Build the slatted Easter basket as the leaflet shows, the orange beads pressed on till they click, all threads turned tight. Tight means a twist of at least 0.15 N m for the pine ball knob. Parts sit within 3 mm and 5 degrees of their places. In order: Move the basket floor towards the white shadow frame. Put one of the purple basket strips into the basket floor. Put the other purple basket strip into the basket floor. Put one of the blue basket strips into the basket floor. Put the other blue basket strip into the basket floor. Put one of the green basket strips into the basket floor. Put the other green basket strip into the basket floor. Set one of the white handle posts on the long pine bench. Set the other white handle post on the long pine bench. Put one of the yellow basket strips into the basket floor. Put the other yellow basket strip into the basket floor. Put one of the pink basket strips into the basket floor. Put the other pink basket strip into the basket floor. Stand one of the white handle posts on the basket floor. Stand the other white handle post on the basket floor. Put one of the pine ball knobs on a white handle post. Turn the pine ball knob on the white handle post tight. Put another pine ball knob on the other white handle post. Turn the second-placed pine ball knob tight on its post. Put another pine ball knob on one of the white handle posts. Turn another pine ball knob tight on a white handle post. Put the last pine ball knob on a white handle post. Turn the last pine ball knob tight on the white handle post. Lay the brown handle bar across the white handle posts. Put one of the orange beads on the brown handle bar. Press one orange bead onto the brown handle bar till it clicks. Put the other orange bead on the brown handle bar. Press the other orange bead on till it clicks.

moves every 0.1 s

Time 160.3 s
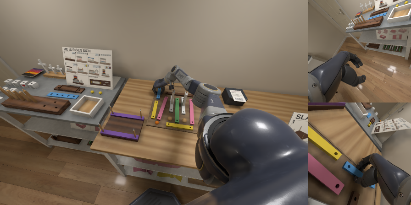C547 R509649417502599516401500514022t515528625i524564626m507564626r490540566l479539560e555583337 L365600243500600500570500428032t515477624i523430625m507430625r490460566l478461559e400604173 E466546

Rt501511497i499496498m499495497r500500499l500501499
Rt502519495i499493497m499491497r500500497l500500497
R500499499t502523493i499490497m499489496l501500497
R499495498i499490497r500500497l501500497
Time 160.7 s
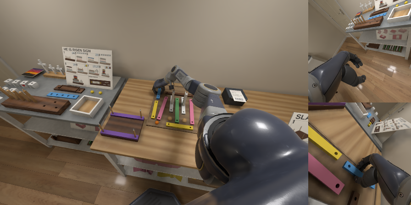C547 R509649417502599516401500514019t515530624i524564625m506564625r490540564l479539558e554583337 L365599243500600500570500428032t515477624i523430625m507430625r490460566l478461559e400604173 E466546

R497489496r500500497l501501497
R489483489r500500497e515493498
R480480480500501500500r500500497l500500498e521491496
R470482470r500500497l500500498e521493494
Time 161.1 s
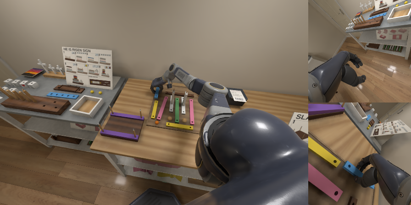C547 R505644414502599516401500514019t515530624i524563625m506563625r490540561l479540555e561580335 L365599243500600500570500428032t515477624i523430625m507430625r490460566l478461559e400604173 E466546

R463483464e516492496
R460485461i498490497r500501498l500501498e510489499
R460485461
R459485461
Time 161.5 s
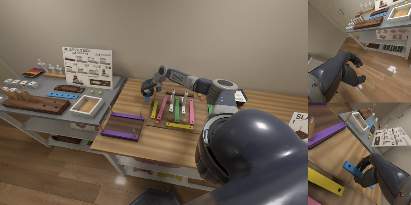C547 R487636397503599516401500515019t515530624i523564625m506563625r491541558l479540552e567576334 L365599243500600500570500428032t515477624i523430625m507430625r490460566l478461559e400604173 E466546

R459484462500501501500r499501499l500501499e494483506
R460485461
R460485461
R460485461t501521493r500501499e481481509
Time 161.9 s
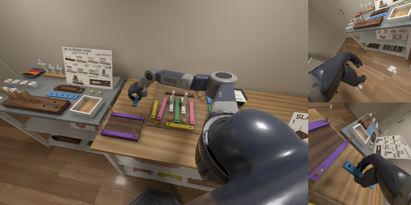C547 R469630380502599516401500516019t515530624i523564625m506563625r490541557l478541551e563568337 L365599243500600500570500428032t515477624i523430625m507430625r490460566l478461559e400604173 E466546

R460485461499501500500
R460485462
R460485462e468484508
R460484462e464484507
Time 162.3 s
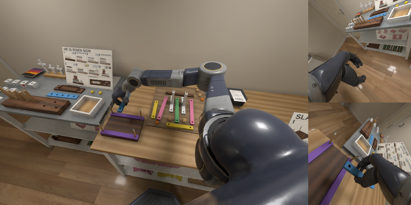C547 R451624363503599516401500517019t515530624i523563625m506563625r490542556l478541551e551560341 L365600243500600500570500428032t515477624i523430625m507430625r490460566l478461559e400604173 E466546

R460485461e463486505
R462487463e463490503
R466489467500501500500e465493501
R474494475e470494499
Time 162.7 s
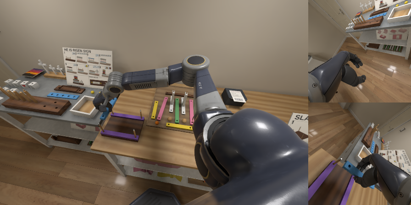C547 R435620349503599515401500517019t515530624i523563625m506563625r490542556l478541551e536556342 L365600243500600500570500428032t515477624i523430625m507430625r490460566l478461559e401605173 E466546

R484501483
R494504492500500501500
R500504498
R502503500
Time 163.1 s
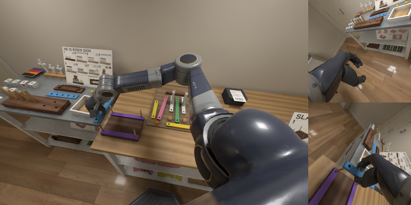C547 R429619343503599516402500518019t515530624i523563625m506563625r490542556l478541551e531555342 L365599243500600500570500428032t515477624i523430625m507430625r490460566l478461559e400604173 E466546

hold
hold
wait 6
R502500500
hold
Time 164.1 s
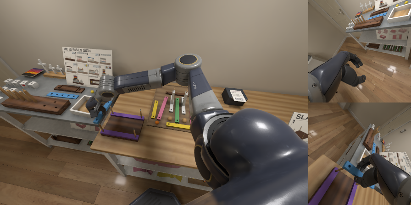C547 R429620343502599516402500518019t515530624i523563625m506563625r490542556l478541551e531555342 L365599243500600500570500428032t515477624i523430625m507430625r490460566l478461559e400604173 E466546

hold
hold
R502501499
R502503499
R502505498
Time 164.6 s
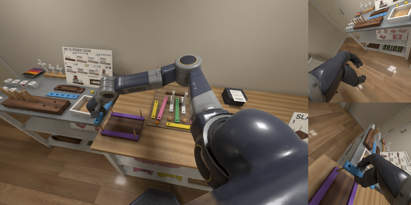C547 R429621343502599516402500518019t515530624i523563625m506563625r490542556l478541551e531556342 L365599243500600500570500428032t515477624i523430625m507430625r490460566l478461559e400604173 E466546

R502505498
R502505499
R501506499501500500500t500521493r500501500
R501505499
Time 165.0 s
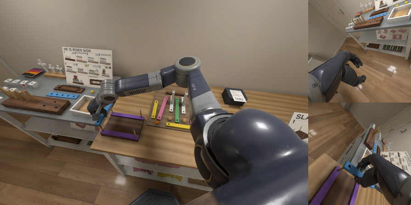C547 R430623343502599516402500518019t515530624i523563625m506563625r490542556l478541551e531557342 L365599243500600500570500428032t515477624i523430625m507430625r490460566l478461559e400604173 E466546

R501503499502500500500
hold
hold
hold
R501501499t502528489i498486495m500486494
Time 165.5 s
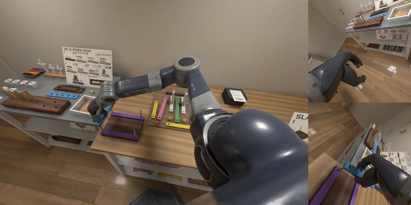C547 R430624343503598518402499518019t514530624i523563625m506564626r490543556l478541551e530557342 L365599243500600500570500428032t515477624i523430625m507430625r490460566l478461559e400604173 E466546

R501504499501500499500t503529488m500485493
R501510499t503530488i498485495
R501516500
R501520500e497509500
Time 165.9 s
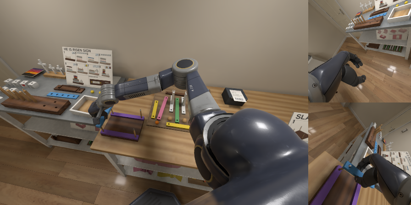C546 R429628343504598519402500518018t514530624i523563625m507564625r490543556l478541551e529560342 L365599243500600500570500428032t515477624i523430625m507430625r490460566l478461559e400604173 E466546

R501521500
R501520499
R502520499
R502518500
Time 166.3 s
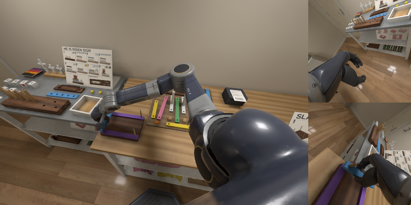C547 R429638343504598519402500518018t514530624i523563625m507564625r490543556l478541551e528565342 L365599243500600500570500428032t515477624i523430625m507430625r490460566l478461559e400604173 E466546

R502514499
R501509499
R501504500
hold
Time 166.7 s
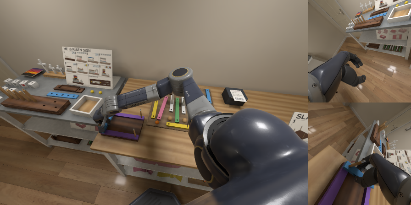C547 R429642343504598519402500518018t514530624i523563625m507563625r490543556l478541551e528568342 L365599243500600500570500428032t515477624i523430625m507430625r490460566l478461559e400604173 E466546

hold
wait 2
Rt501515495i499492497m499492497
Rt500499500i500499500m500499500
Rt500499500i500502500m500501500
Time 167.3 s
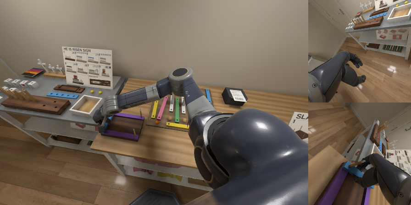C546 R429642343503598519402500518021t515528624i523564625m507564626r490543556l478541551e528568342 L365599243500600500570500428032t515477624i523430625m507430625r490460566l478461559e400604173 E466546

Rt500498500i500503500m500503500
Rt500498500i500504500m500504500
Rt500497500i500504500m500504500
Rt500497500i500502500r500499501l500499501
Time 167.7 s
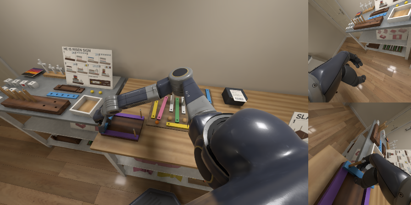C547 R429642343504598519402500518028t514526624i523568625m507568626r490543556l478541551e528568342 L365599243500600500570500428032t515477624i523430625m507430625r490460566l478461559e399604173 E466546

Rr500498504l500499504
Rr500499503l500499503
Rt501500500i501500500r500499506l501499506
R501497499r500499505
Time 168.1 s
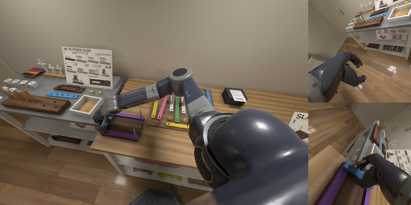C547 R429642343504598519402500518030t515524624i523568625m507569626r490541562l479540556e528568342 L365599243500600500570500428032t515477624i523430625m507430625r490460566l478461559e400604173 E466546

R501492499r500499505e499493500
R503483500l500500502e502488501
R506474502500502501500r500500502e507482502
R513468505499506501500
